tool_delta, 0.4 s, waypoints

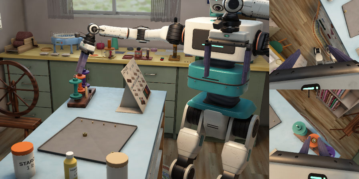R -321 488 1775, -33 93 -17, -47 0 88, 32. L 330 318 1093, 0 100 0, -81 0 59, 128. Base. Camera 1419, 0 32 95, 100 -1 0

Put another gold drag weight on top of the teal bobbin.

R505498487500500500501 L500500500 B500500500
